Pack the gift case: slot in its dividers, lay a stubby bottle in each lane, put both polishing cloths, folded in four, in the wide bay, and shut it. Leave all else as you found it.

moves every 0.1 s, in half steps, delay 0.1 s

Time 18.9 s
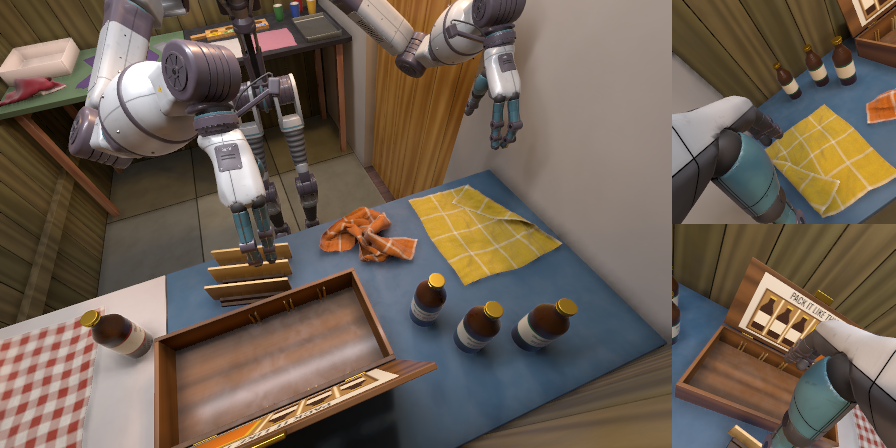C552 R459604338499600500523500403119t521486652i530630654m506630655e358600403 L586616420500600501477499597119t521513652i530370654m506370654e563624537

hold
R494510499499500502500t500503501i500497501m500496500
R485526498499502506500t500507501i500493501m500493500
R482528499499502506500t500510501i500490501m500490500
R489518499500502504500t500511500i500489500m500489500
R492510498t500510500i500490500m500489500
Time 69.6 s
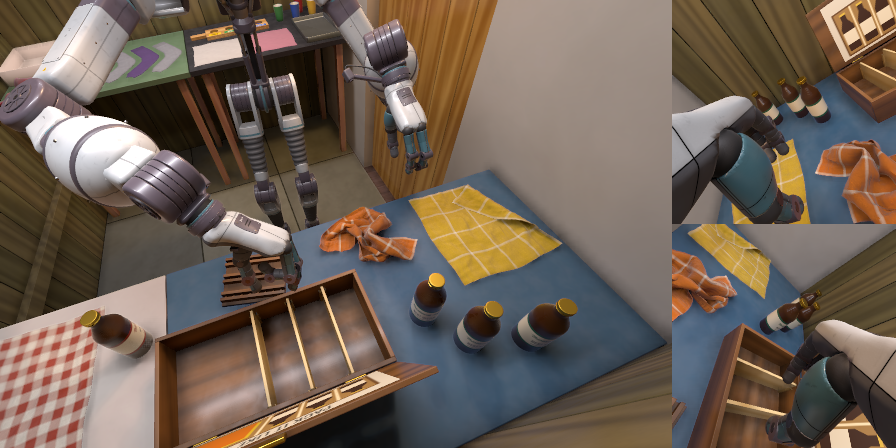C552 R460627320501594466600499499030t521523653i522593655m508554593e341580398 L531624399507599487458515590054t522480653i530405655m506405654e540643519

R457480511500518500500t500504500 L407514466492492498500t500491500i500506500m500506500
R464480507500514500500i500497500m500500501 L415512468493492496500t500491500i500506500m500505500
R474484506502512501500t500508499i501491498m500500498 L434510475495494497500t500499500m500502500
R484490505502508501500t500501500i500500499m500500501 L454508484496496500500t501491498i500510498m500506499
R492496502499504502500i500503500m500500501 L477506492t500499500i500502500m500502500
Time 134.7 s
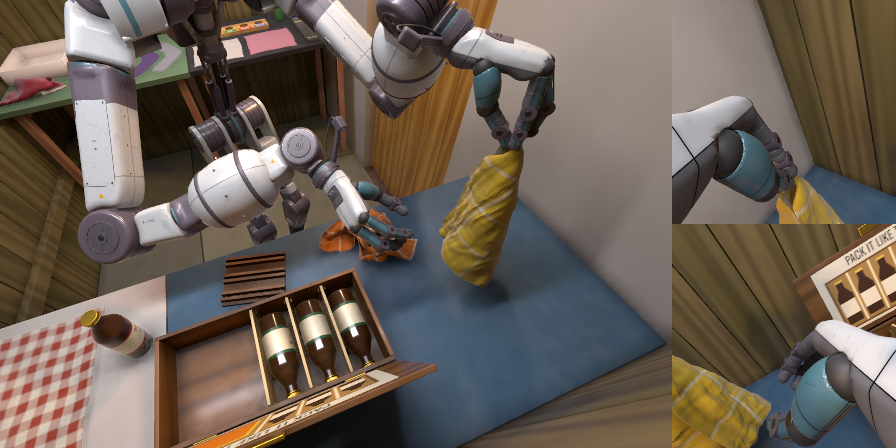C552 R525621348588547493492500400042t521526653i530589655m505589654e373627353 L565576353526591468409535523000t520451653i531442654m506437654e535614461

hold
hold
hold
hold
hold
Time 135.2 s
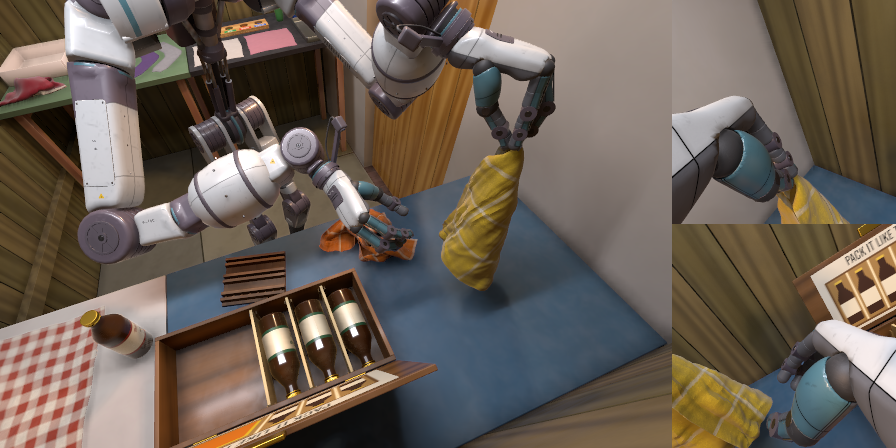C552 R525621348588547493492500400042t521526653i530589655m505589654e373627353 L565576353526591468409535523000t520451653i531442654m506437654e535614461

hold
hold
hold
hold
R506500494498504499500 L503500490497494501500
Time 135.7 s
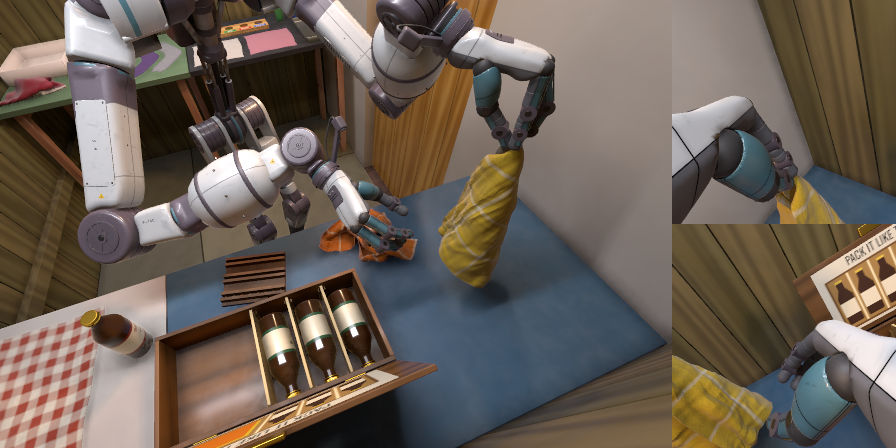C552 R525621348588547493492500400042t521526653i530589655m505589654e373627353 L565576353526591468409535523000t520451653i531442654m506437654e535614461

R511500488499510497500 L506498478494488503500
R518500480499518497500 L507498463491480504500
R522502473497524496500 L510496453488476505500
R527502469497528494500e559522526 L513494448485472506500
R529502468497530494500e563518526 L514494446485470506500
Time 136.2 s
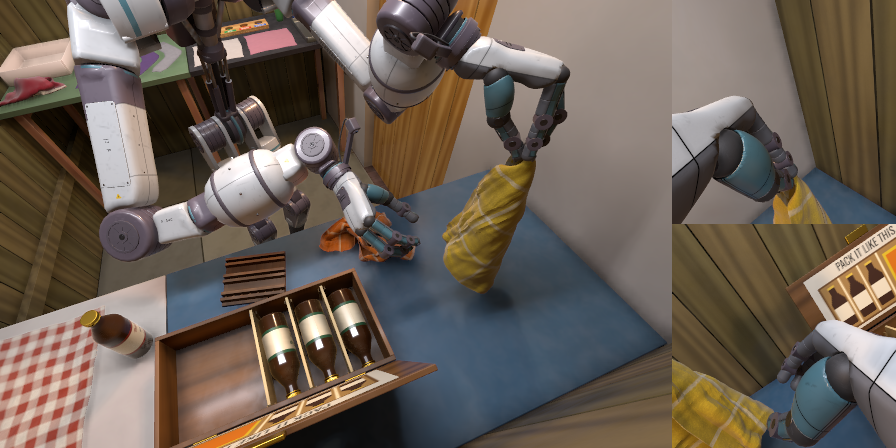C552 R529621343587545479477499403042t521526653i530589655m505589654e380631356 L567575344528589465405532506000t520451653i531442654m506437654e531612453

R532500467497530494500e569516527 L512494445485470506500
R532500467497530494500e571514528 L511492444484470505500e473466441
R532500467497532494500e573512529 L512496442484470505500e489454450
R531500469497530494500e573506529 L512494442485470506500e495446451
R529502473498528495500e568502526 L513494448485472506500e494444453
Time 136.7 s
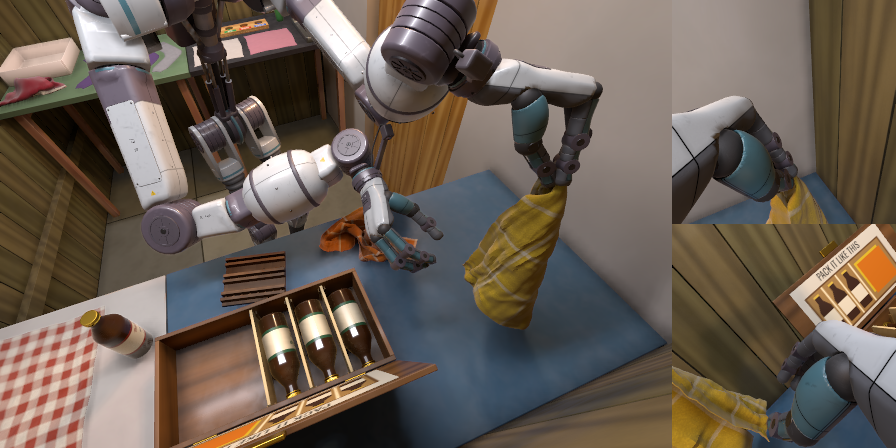C552 R537621333581538455451499413042t521526653i530589655m505589654e398635363 L571573329534586461407525474000t520451653i531442654m506437654e524603437

R524502474498526495500 L511496451485474506500e495446460
R519496479497520496500 L507494463488480505500e499452469
R512498486497514496500 L505494475494486503500e498466478
R506500494 L501498489e499484490
hold
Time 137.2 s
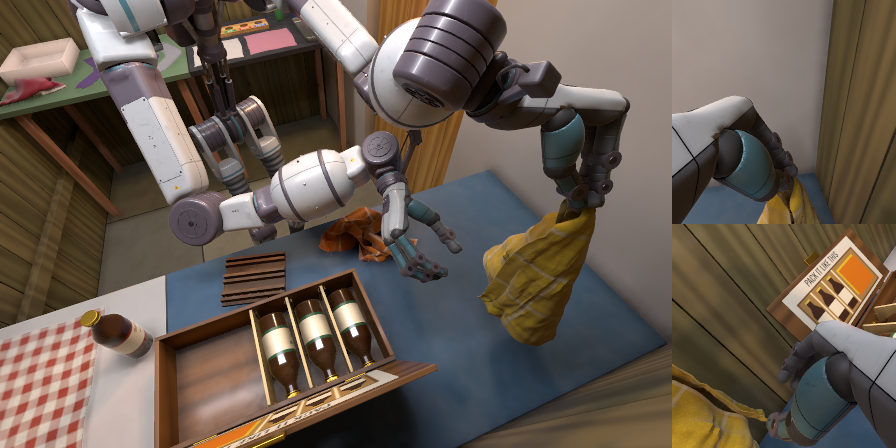C552 R542621327572534440436500423042t521526653i530589655m505589654e412635369 L574573319538584461413518455000t520451653i531442654m506437654e523590427

L500496500498500499500
R500502500
hold
L500500500
hold
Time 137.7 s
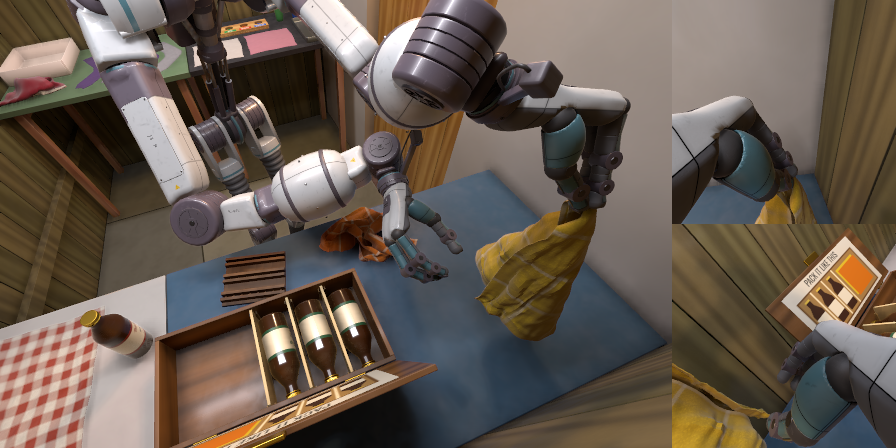C552 R542621327572534440436500423042t521526653i530589655m505589654e413634369 L574572319538583460413518455000t520451653i531442654m506437654e523589427

hold
hold
hold
hold
hold
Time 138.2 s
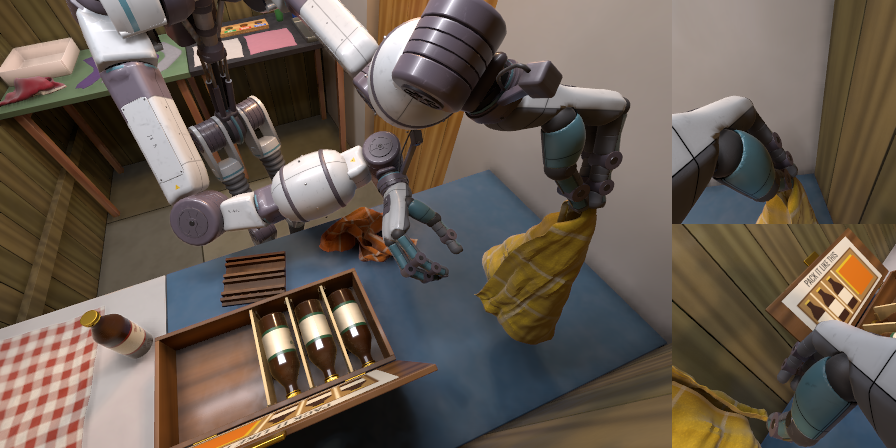C552 R542621327572534440436500423042t521526653i530589655m505589654e413634369 L574572319538583460413518455000t520451653i531442654m506437654e523590427

hold
hold
hold
hold
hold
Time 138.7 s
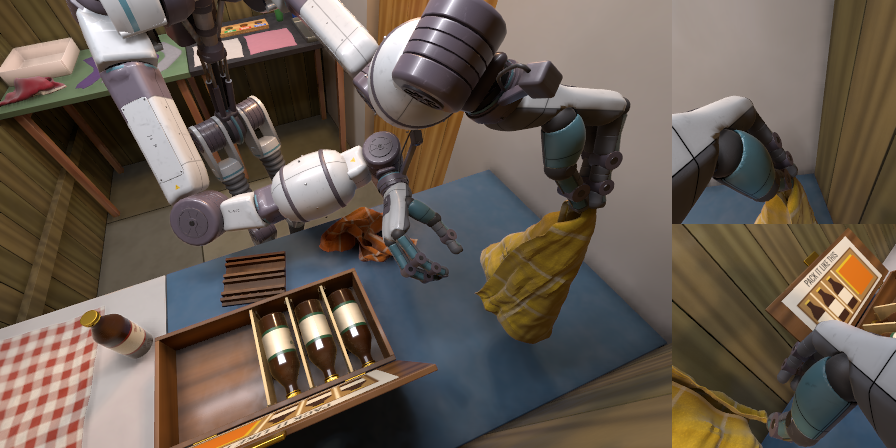C552 R542621327572534440436500423042t521526653i530589655m505589654e413634369 L574572319538583460413518455000t520451653i531442654m506437654e523590427

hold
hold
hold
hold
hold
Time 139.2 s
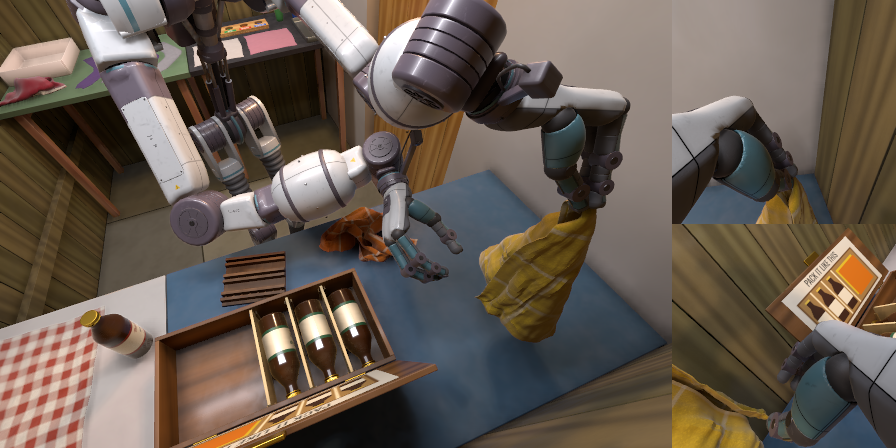C552 R542621327572534440436500423042t521526653i530589655m505589654e413634369 L574572319538583460413518455000t520451653i531442654m506437654e523590427

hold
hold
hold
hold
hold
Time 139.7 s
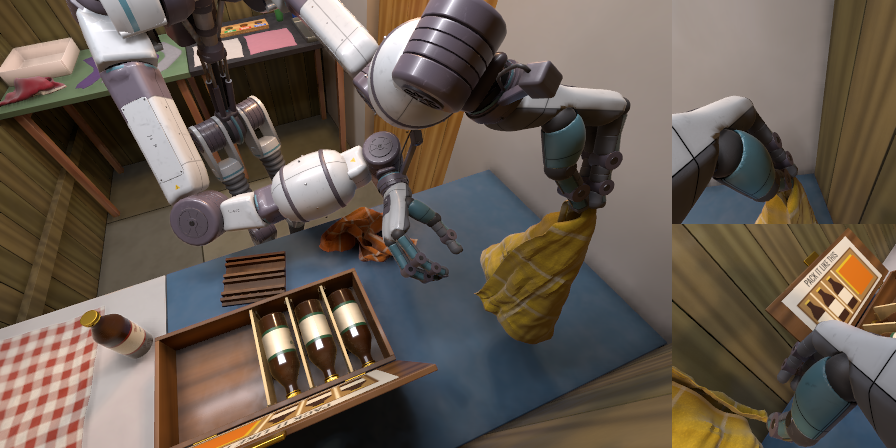C552 R542621327572534440436500423042t521526653i530589655m505589654e413634369 L574572319538583460413518455000t520451653i531442654m506437654e523590427

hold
R514506496498504499500i500498500m500499500
R529514489497506496500t500504500i500495500m500496500
R546524482494510494500m500495500
R556530474492512493500t500504500e562488521
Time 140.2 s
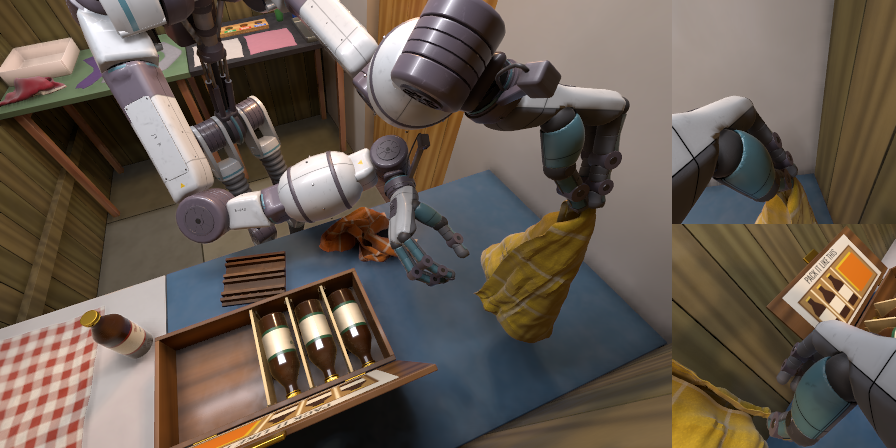C552 R546623325571532437434500425038t522528653i530586655m505587654e416634370 L574572319538583460413518455000t520451653i531442654m506437654e523590427

R553526470494510494500t500499500m501500500e558482514
R541516463496508495500t500504499i500496499m500499499e546482508
R528510463t499500500i500499500m500499500e531484501
R520506465t500500501i500499500m499500500e519486495
R513502468t500503500i500497500m500499500e513486493
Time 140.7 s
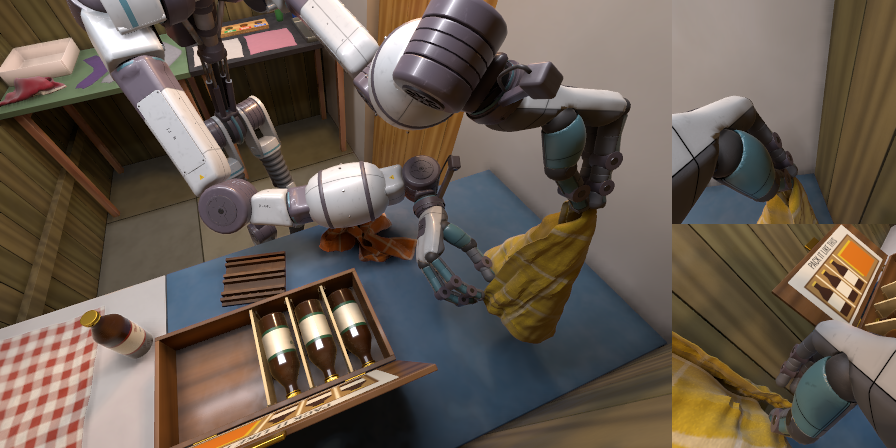C552 R558628316567526431428499430031t521531653i530582654m506584654e429630374 L574572319538583460413518455000t520451653i531442654m506437654e523590427

R510504474t500501500i500501500e510490494
R506502485
hold
R500498500
hold
